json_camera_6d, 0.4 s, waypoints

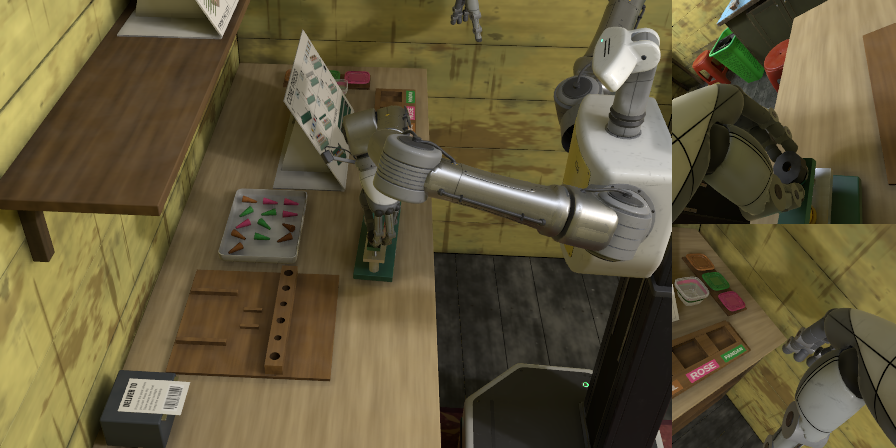R 346 -521 2068, 0 79 61, -31 -58 75, 104, tips 9 -10 133, 25 112 135, 7 113 135, -11 113 131. L 87 22 1713, 0 79 61, -42 -55 72, 31, tips 15 -27 134, 27 -74 136, 7 -74 135, -11 -46 60. Base. Camera 1189, 0 -79 -61
{"right": {"position": [0.346, -0.521, 2.068], "rotation": [-0.952, 0.189, -0.242, -0.307, -0.583, 0.752], "gripper": 0.104, "thumb": [0.009, -0.010, 0.133], "index": [0.025, 0.112, 0.135], "middle": [0.007, 0.113, 0.135], "ring": [-0.011, 0.113, 0.131]}, "left": {"position": [0.087, 0.022, 1.713], "rotation": [-0.905, 0.259, -0.337, -0.425, -0.552, 0.717], "gripper": 0.031, "thumb": [0.015, -0.027, 0.134], "index": [0.027, -0.074, 0.136], "middle": [0.007, -0.074, 0.135], "ring": [-0.011, -0.046, 0.060]}, "base": [0.000, 0.000, 0.000]}

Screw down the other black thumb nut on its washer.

{"right": {"position": [0.346, -0.521, 2.067], "rotation": [-0.952, 0.190, -0.242, -0.307, -0.583, 0.752], "gripper": 0.104, "thumb": [0.009, -0.010, 0.133], "index": [0.025, 0.112, 0.135], "middle": [0.007, 0.113, 0.135], "ring": [-0.011, 0.113, 0.131]}, "left": {"position": [0.086, 0.023, 1.712], "rotation": [-0.253, 0.593, -0.764, -0.968, -0.157, 0.198], "gripper": 0.035, "thumb": [0.015, -0.025, 0.134], "index": [0.026, -0.078, 0.136], "middle": [0.007, -0.076, 0.135], "ring": [-0.011, -0.045, 0.066]}, "base": [0.000, 0.000, 0.000]}
